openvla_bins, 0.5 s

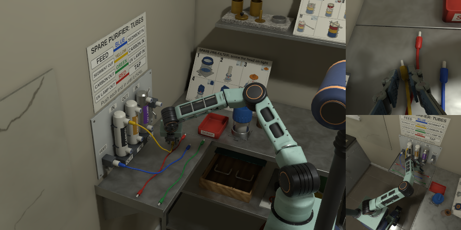R -2 121 1934, 4 40 91, 100 4 -6, 21. Base. Camera 1189, 0 -84 -54

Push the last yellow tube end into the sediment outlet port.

123 131 133 128 128 128 38 128 128 128
